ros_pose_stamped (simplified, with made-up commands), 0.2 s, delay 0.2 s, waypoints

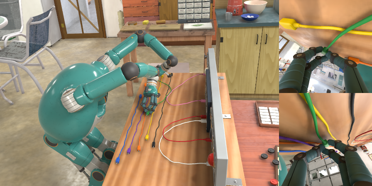R 430 -27 844, -4 -73 -69, 90 -33 30, 0, tips 0 -10 144, 12 13 147, -12 -4 143. L 362 400 844, -68 29 -67, -11 -95 -30, 0, tips 0 8 144, 12 -14 147, -12 2 142. Base. Camera 800 -1381 1717, -25 84 -47, 97 24 -8
right_pose: {position: {x: 0.4298, y: -0.0270, z: 0.8441}, orientation: {x: 0.784, y: 0.478, z: -0.223, w: 0.328}}
right_gripper: {position: 0.0000}
right_thumb: {thumb_x: 0.0000, thumb_y: -0.0095, thumb_z: 0.1441}
right_index: {index_x: 0.0115, index_y: 0.0127, index_z: 0.1472}
right_middle: {middle_x: -0.0115, middle_y: -0.0038, middle_z: 0.1432}
left_pose: {position: {x: 0.3616, y: 0.4001, z: 0.8436}, orientation: {x: -0.914, y: -0.005, z: 0.373, w: 0.160}}
left_gripper: {position: 0.0000}
left_thumb: {thumb_x: 0.0000, thumb_y: 0.0084, thumb_z: 0.1437}
left_index: {index_x: 0.0115, index_y: -0.0137, index_z: 0.1469}
left_middle: {middle_x: -0.0115, middle_y: 0.0018, middle_z: 0.1422}
base: {forward: 0.0000, left: 0.0000, turn_left: 0.000}

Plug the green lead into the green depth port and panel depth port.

right_pose: {position: {x: 0.4346, y: -0.0218, z: 0.8643}, orientation: {x: 0.759, y: 0.516, z: -0.206, w: 0.339}}
right_thumb: {thumb_x: 0.0000, thumb_y: -0.0015, thumb_z: 0.1406}
right_index: {index_x: 0.0115, index_y: -0.0007, index_z: 0.1422}
right_middle: {middle_x: -0.0115, middle_y: -0.0057, middle_z: 0.1422}
left_pose: {position: {x: 0.3670, y: 0.3979, z: 0.8637}, orientation: {x: -0.911, y: 0.065, z: 0.360, w: 0.189}}
left_thumb: {thumb_x: 0.0000, thumb_y: 0.0009, thumb_z: 0.1407}
left_index: {index_x: 0.0115, index_y: 0.0008, index_z: 0.1414}
left_middle: {middle_x: -0.0115, middle_y: 0.0013, middle_z: 0.1426}
base: {forward: -0.0002, left: 0.0000, turn_left: 0.000}
